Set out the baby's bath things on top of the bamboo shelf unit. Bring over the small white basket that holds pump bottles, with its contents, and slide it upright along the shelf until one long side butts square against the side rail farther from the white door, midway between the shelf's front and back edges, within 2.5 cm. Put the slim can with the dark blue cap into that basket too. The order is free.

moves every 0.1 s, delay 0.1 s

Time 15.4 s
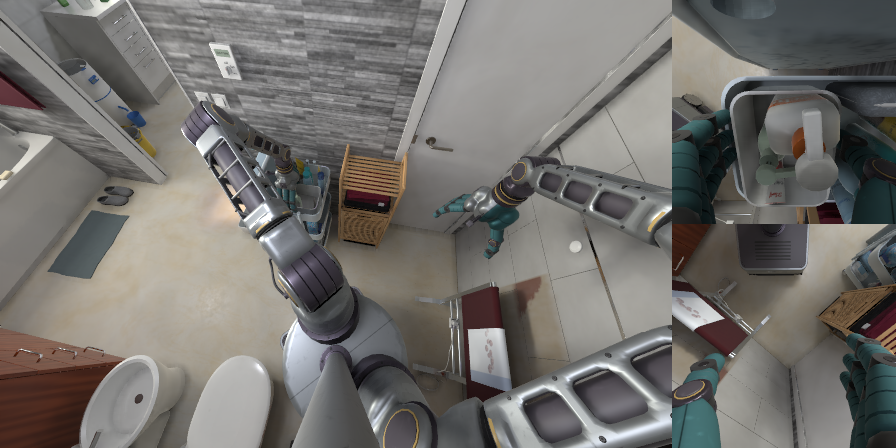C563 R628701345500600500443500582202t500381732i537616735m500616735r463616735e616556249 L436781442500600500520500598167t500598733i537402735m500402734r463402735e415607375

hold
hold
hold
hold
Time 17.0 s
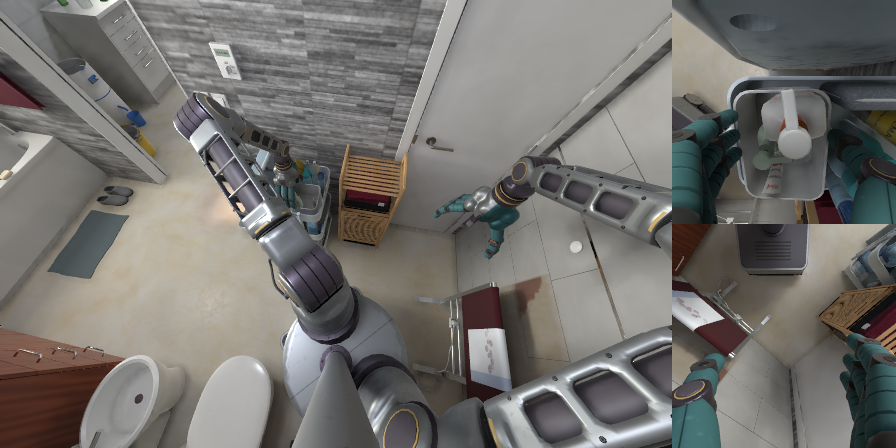C563 R628701345500600500443500582202t500381732i537616735m500616735r463616735e616556249 L436770442500600502520498598135t500580735i537416736m500416736r463416736e415596371

R499499500 L499491499t500491498i500507499m500507499r500507499e499500499
Lt500514497i500498498m500498498r500498498e499504501
L500499499t500514498i500496499m500496499r500496499
L500498498
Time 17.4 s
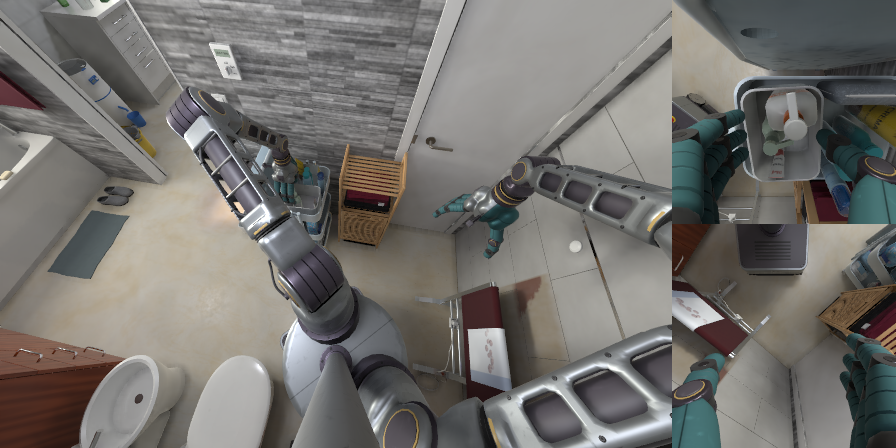C563 R627701346500600500443500582202t500381732i537616735m500616735r463616735e616556249 L436766442500600501520499598124t500574733i537422735m500422735r463422735e414595370

Lm500498500
R500498498
L500498499
hold
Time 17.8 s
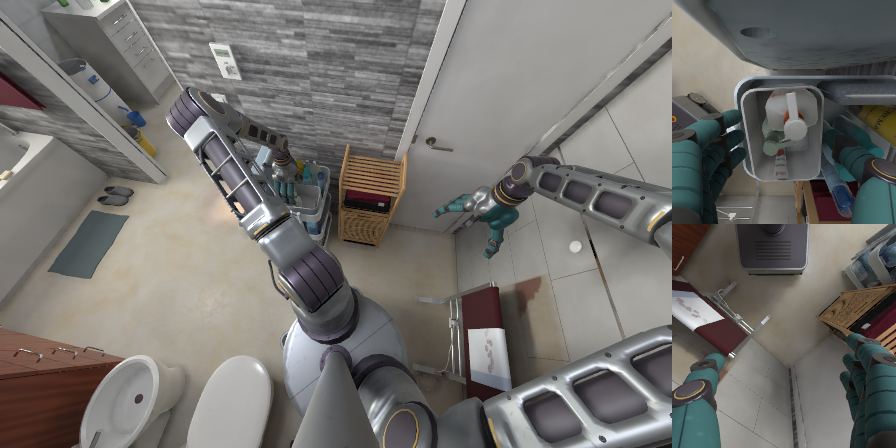C563 R628701346500600500443500582202t500381732i537616735m500616735r463616735e616556249 L436766442500600500520499598139t500585732i537418735m500418735r463418735e414595370

hold
hold
hold
hold
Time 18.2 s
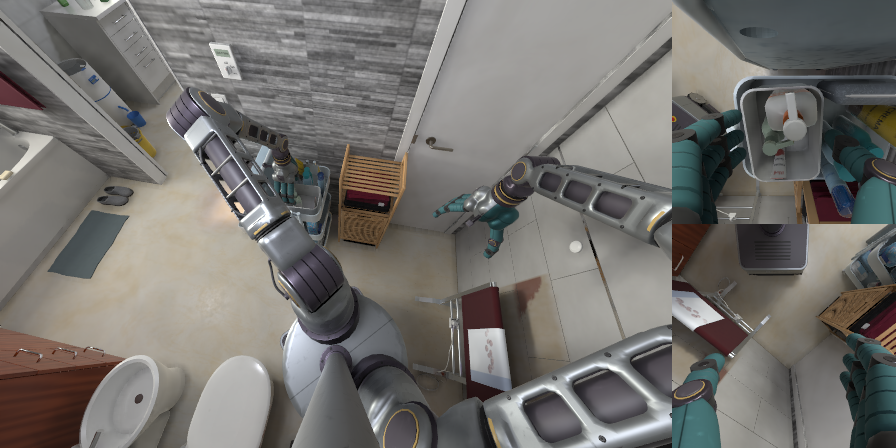C563 R628701346500600500443500582202t500381732i537616735m500616735r463616735e616556249 L436766442500600500520500598139t500585732i537418735m500418735r463418735e414595370

hold
hold
hold
hold
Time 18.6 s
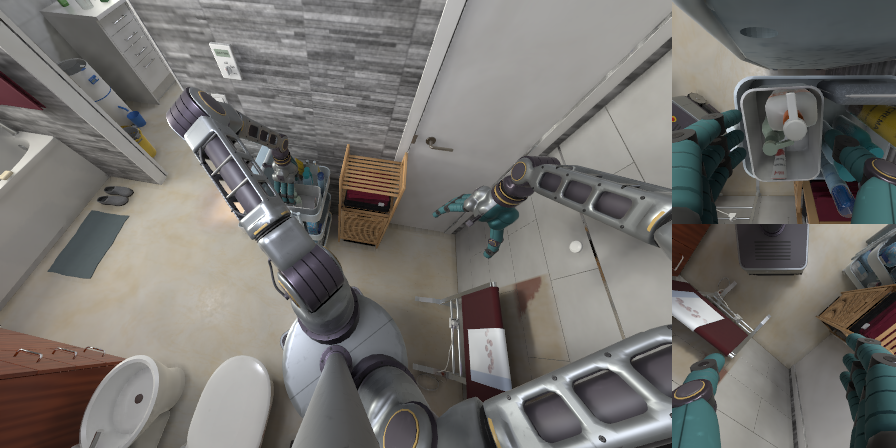C563 R628701346500600500443500582202t500381732i537616735m500616735r463616735e616556249 L436766442500600500520500598139t500585732i537418735m500418735r463418735e414595370

hold
hold
hold
hold
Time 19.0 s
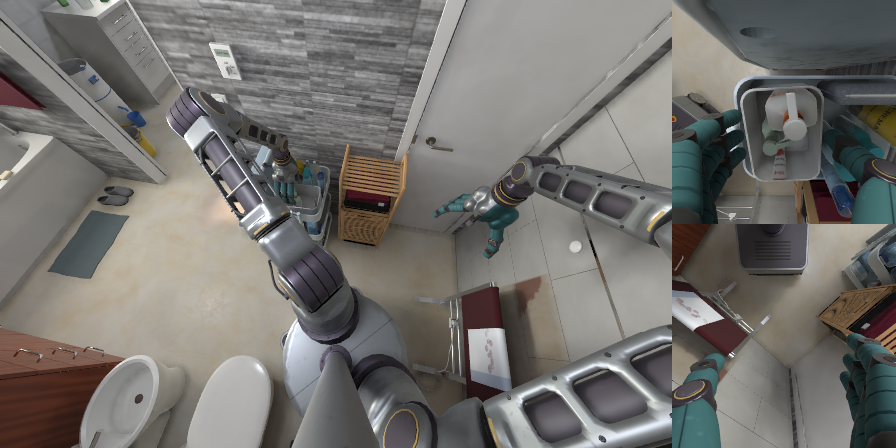C563 R628701346500600500443500582202t500381732i537616735m500616735r463616735e616556249 L436766442500600500520500598139t500585732i537418735m500418735r463418735e414595370

hold
hold
hold
hold
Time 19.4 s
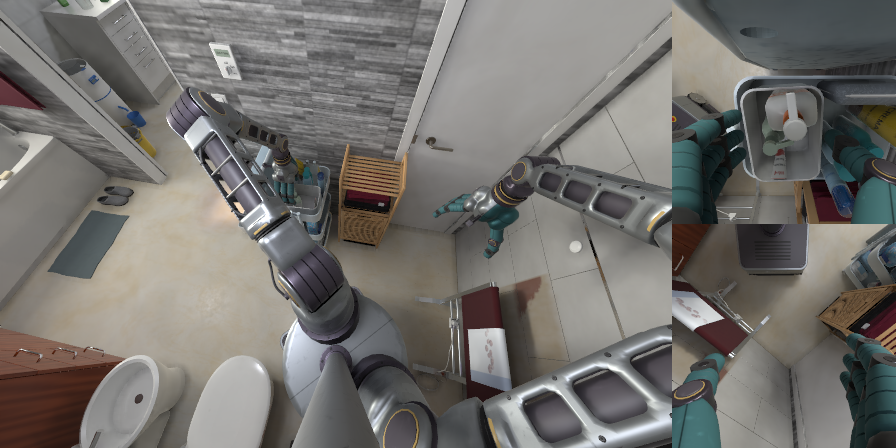C563 R628701346500600500443500582202t500381732i537616735m500616735r463616735e616556249 L436766442500600500520500598139t500585732i537418735m500418735r463418735e414595370

hold
hold
hold
hold
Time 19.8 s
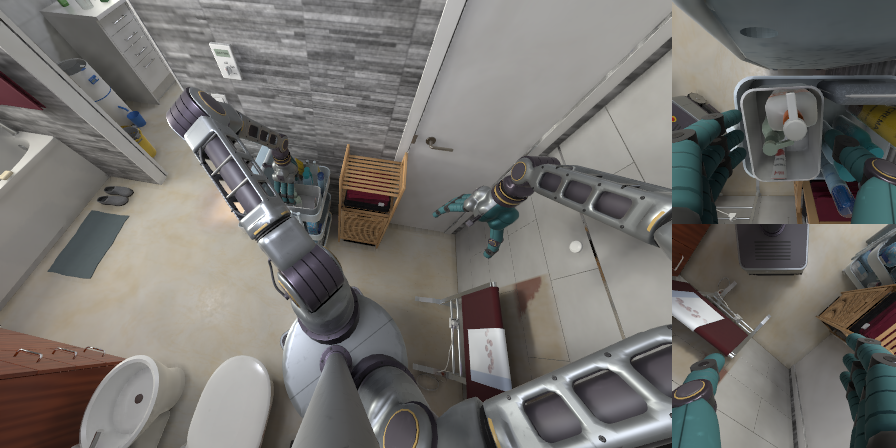C563 R628701346500600500443500582202t500381732i537616735m500616735r463616735e616556249 L436766442500600500520500598139t500585732i537418735m500418735r463418735e414595370

hold
hold
hold
hold
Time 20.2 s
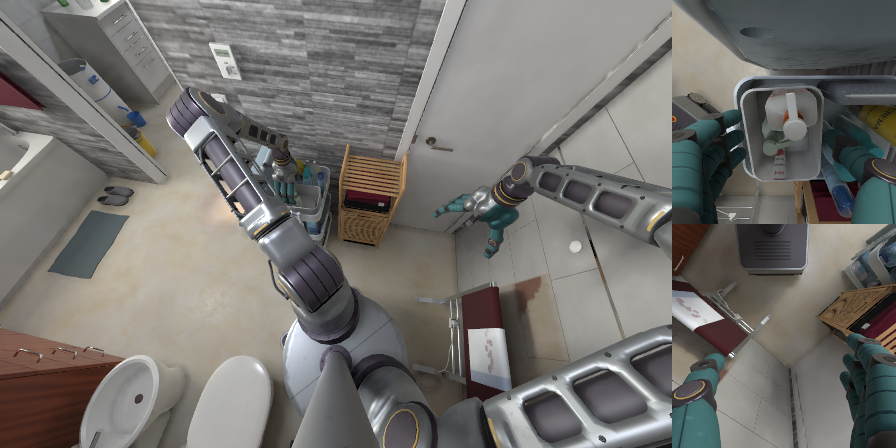C563 R628701346500600500443500582202t500381732i537616735m500616735r463616735e616556249 L436766442500600500520500598139t500585732i537418735m500418735r463418735e414595370

hold
hold
hold
hold
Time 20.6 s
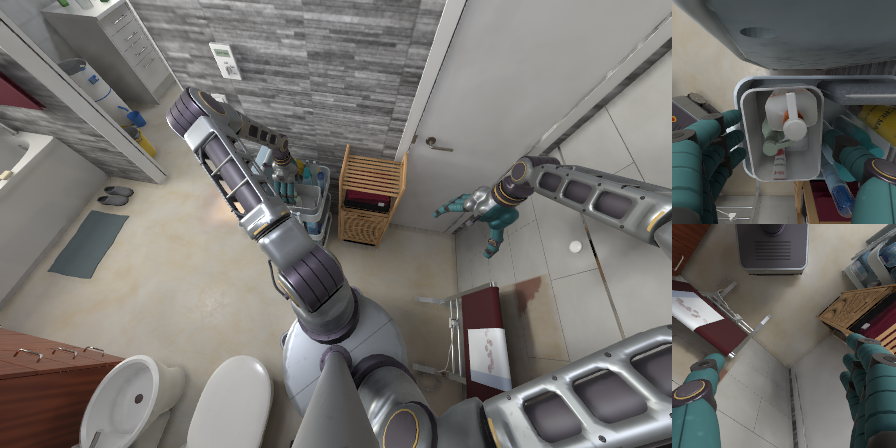C563 R628701346500600500443500582202t500381732i537616735m500616735r463616735e616556249 L436766442500600500520500598139t500585732i537418735m500418735r463418735e414595370

hold
hold
hold
hold
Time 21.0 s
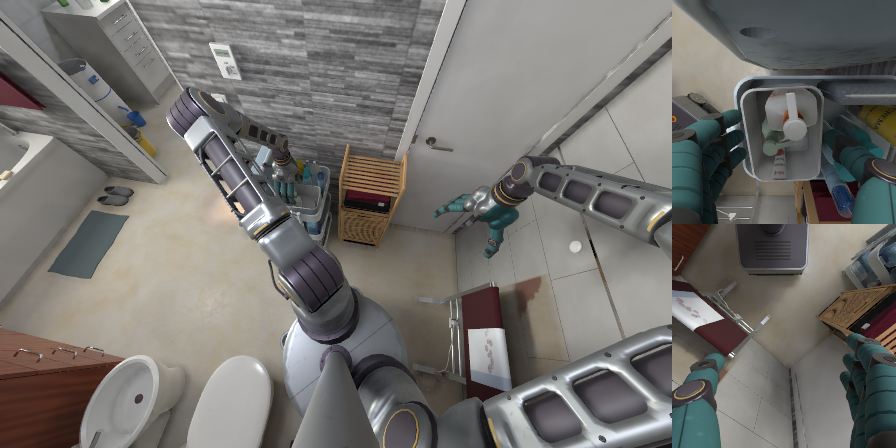C563 R628701346500600500443500582202t500381732i537616735m500616735r463616735e616556249 L436766442500600500520500598139t500585732i537418735m500418735r463418735e414595370

hold
hold
hold
hold
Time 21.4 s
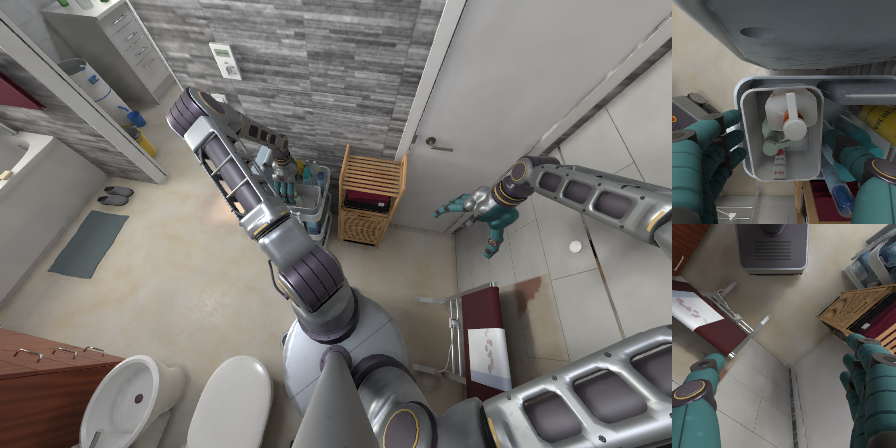C563 R628701346500600500443500582202t500381732i537616735m500616735r463616735e616556249 L436766442500600500520500598139t500585732i537418735m500418735r463418735e414595370

hold
hold
hold
hold
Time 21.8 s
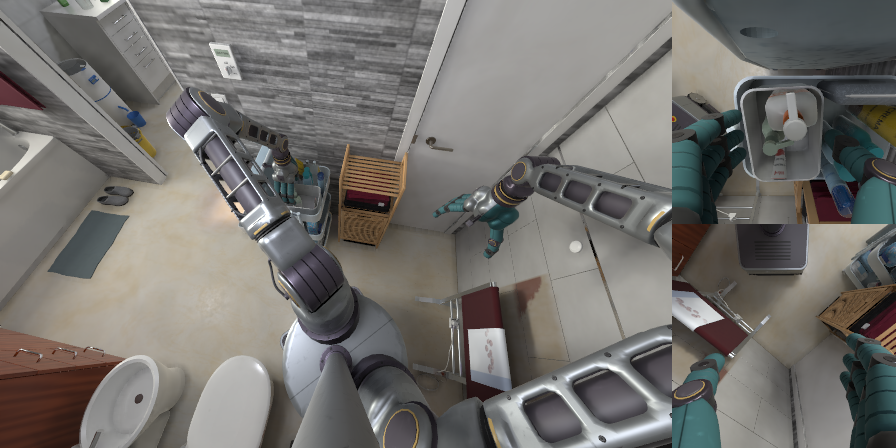C563 R628701346500600500443500582202t500381732i537616735m500616735r463616735e616556249 L436766442500600500520500598139t500585732i537418735m500418735r463418735e414595370

hold
hold
hold
hold
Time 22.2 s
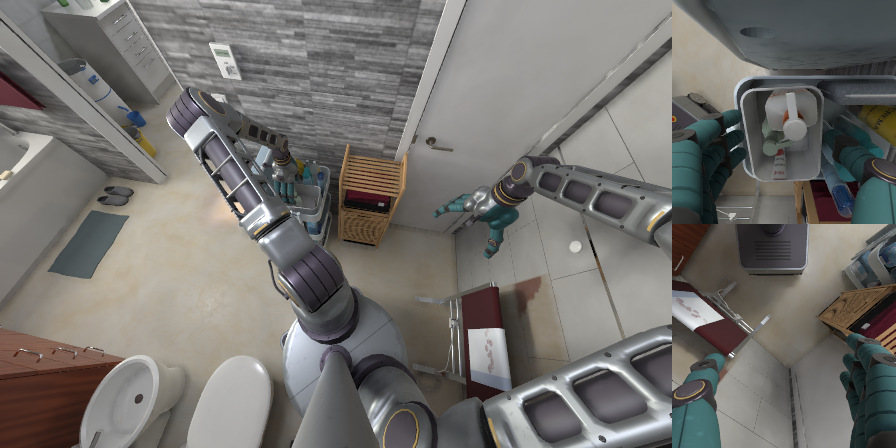C563 R628701346500600500443500582202t500381732i537616735m500616735r463616735e616556249 L436766442500600500520500598139t500585732i537418735m500418735r463418735e414595370

hold
hold
Lt500503500i500497500m500497500r500497500
Lt500508500i500491500m500492500r500491500
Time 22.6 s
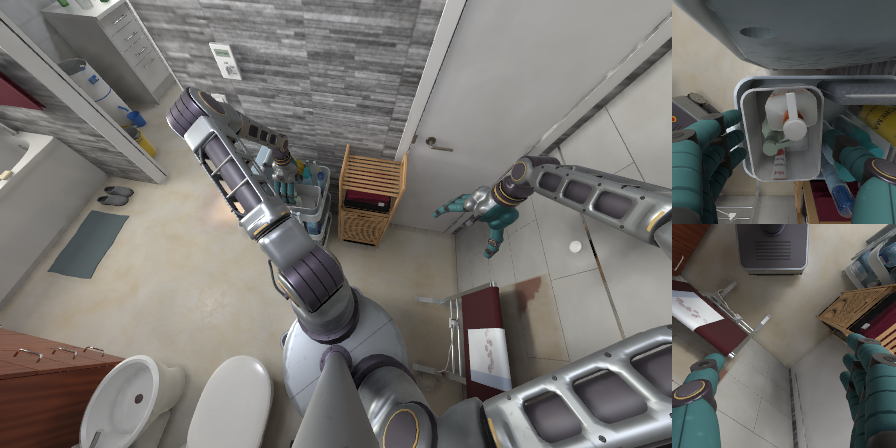C563 R628701346500600500443500582202t500381732i537616735m500616735r463616735e616556249 L436766442500600500520500598140t500585732i537418735m500417735r463418735e414595370

Lt500514500i500486500m500487500r500486500
Lt500514500i500484499m500484499r500484499
Lt500511500m500489500
Lt500509500i500494500m500494500
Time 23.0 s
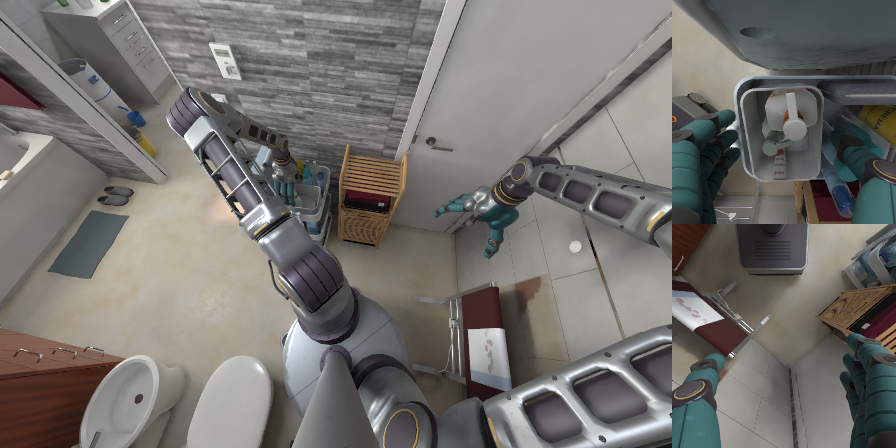C563 R628701346500600500443500582202t500381732i537616735m500616735r463616735e616556249 L436766442500600500520500598169t500599732i537402735m500402734r463401735e414595370

Li500498500r500498500
Lt500502500
hold
hold
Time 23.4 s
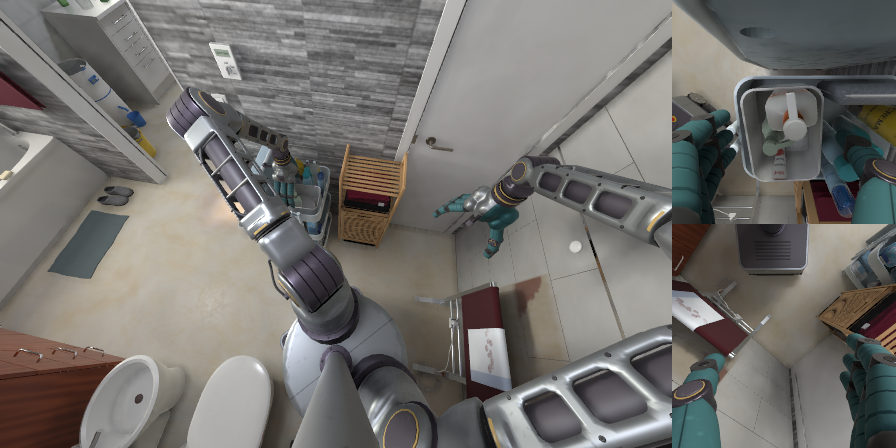C563 R628701346500600500443500582202t500381732i537616735m500616735r463616735e616556249 L436766442500600500520500598179t500605732i537398734m500398735r463398734e414595370

hold
hold
hold
hold
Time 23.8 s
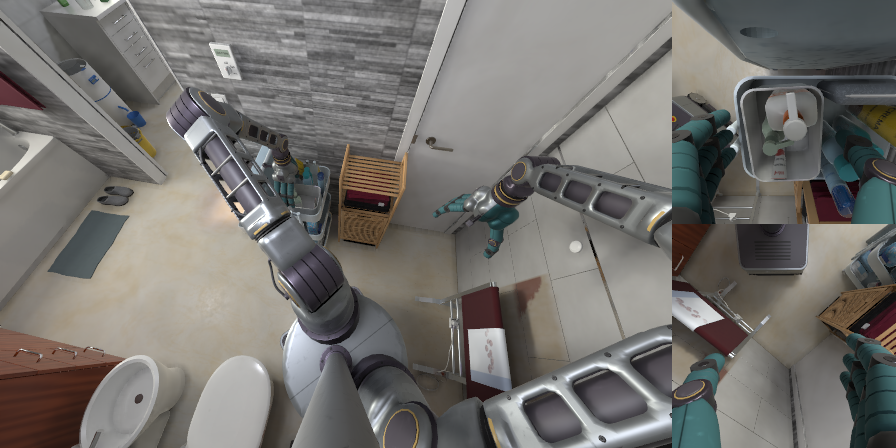C563 R628701346500600500443500582202t500381732i537616735m500616735r463616735e616556249 L436766442500600500520500598178t500605732i537398734m500398735r463398734e414595370

hold
L500507498500498500500
L500515497500496500500
L500519497500497500500
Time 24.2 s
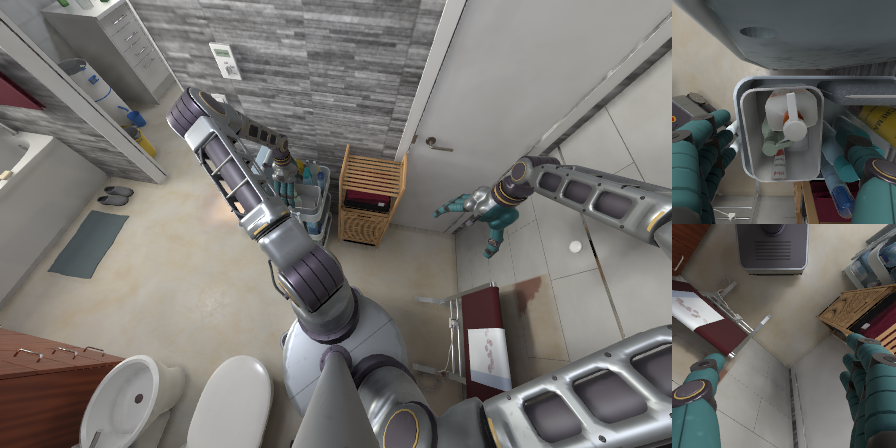C563 R628701346500600500443500582202t500381732i537616735m500616735r463616735e616556249 L436769442500600500518500598178t500605732i537398734m500398735r463398734e414598372

L500517498501498500500
L500515498
L500512498
L500509498
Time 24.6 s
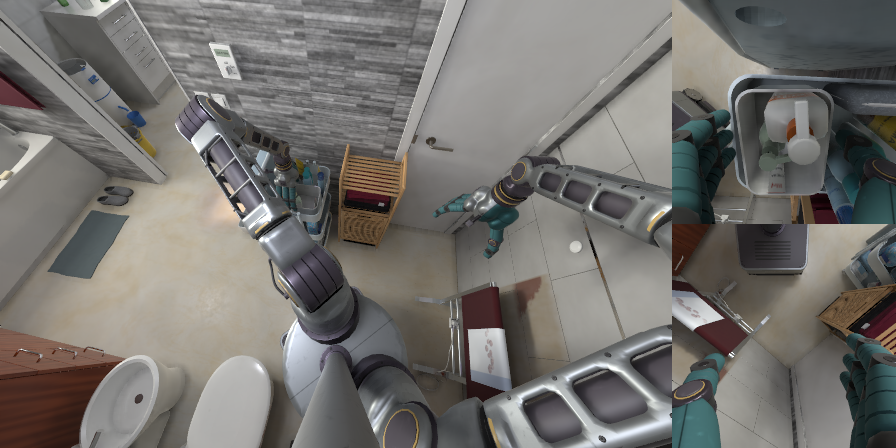C563 R628701346500600500443500582202t500381732i537616735m500616735r463616735e616556249 L436777442501600500515500599178t500605732i537398734m500398735r463398735e415603374

L500507499
L499509498
L499511498
Lm500505502
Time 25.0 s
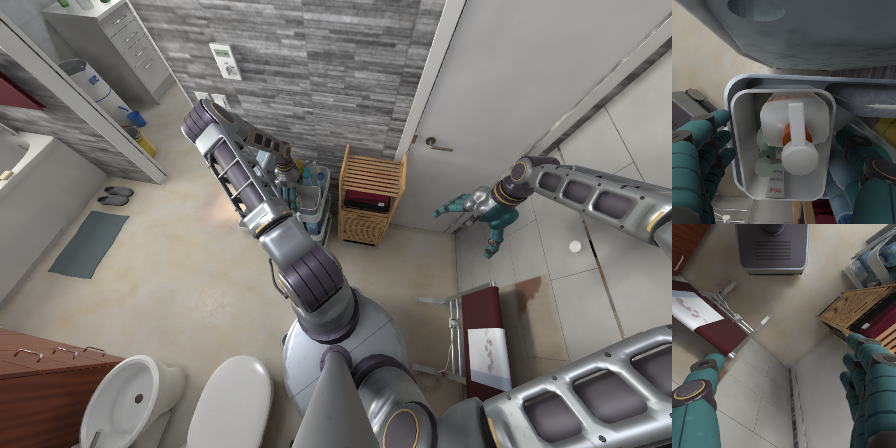C563 R627701346500600500443500582202t500381732i537616735m500616735r463616735e616556250 L436779442500600497516503599182t500605732i537398734m500394733r463398735e415607376

hold
L500506499m500510503
Lm500512504
Lm500514504
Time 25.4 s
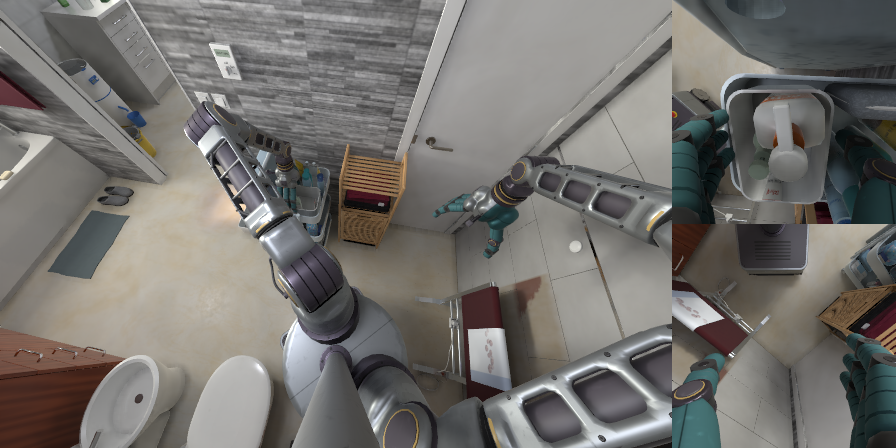C563 R627701346500600500443500582202t500381732i537616735m500616735r463616735e616556250 L436780442500600495516505599186t500605732i537398734m500391732r463398735e415608376

Lm500515505
L499505500m500517505
Li500501501m500518505
Lm500519505
